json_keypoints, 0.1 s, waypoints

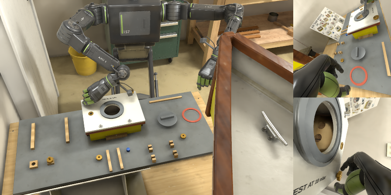R 484 -255 132, -38 -69 -62, 87 -49 1, 21, tips 15 22 125, 15 72 125, 6 43 74, -10 40 66, -21 39 59. L 497 296 191, 1 0 -100, -68 73 -1, 22, tips 15 -21 124, 15 -73 125, 7 -43 74, -10 -40 66, -21 -39 60. Base. Camera 1475 -74 1095, -71 7 -70, 10 100 1
{"right": {"points": [529.1, -172.7, 206.1, 466.0, -245.5, 131.7, 501.5, -265.4, 132.2], "thumb": [14.7, 22.0, 124.5], "index": [15.1, 71.9, 125.3], "middle": [6.0, 43.4, 73.7], "ring": [-9.7, 40.0, 65.7], "little": [-21.5, 38.7, 59.5]}, "left": {"points": [496.5, 296.6, 310.6, 483.0, 311.6, 190.5, 511.9, 280.8, 190.8], "thumb": [15.3, -20.9, 124.3], "index": [14.9, -73.1, 125.4], "middle": [6.7, -43.0, 74.3], "ring": [-9.7, -40.1, 66.1], "little": [-21.0, -39.4, 59.8]}, "base": [0.0, 0.0, 0.000]}

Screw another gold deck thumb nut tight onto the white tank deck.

{"right": {"points": [492.8, -160.7, 205.2, 460.5, -251.8, 131.2, 501.0, -257.3, 131.6], "thumb": [14.7, 22.4, 123.8], "index": [15.0, 71.3, 125.3], "middle": [5.8, 43.9, 73.9], "ring": [-9.8, 40.0, 65.8], "little": [-20.9, 39.4, 58.8]}, "left": {"points": [495.6, 295.6, 310.9, 482.7, 311.0, 190.7, 511.6, 279.8, 191.1], "thumb": [15.0, -20.2, 124.3], "index": [14.9, -72.8, 125.4], "middle": [6.6, -43.1, 74.5], "ring": [-9.7, -40.6, 65.5], "little": [-20.8, -39.4, 59.9]}, "base": [-0.1, 0.1, -0.001]}
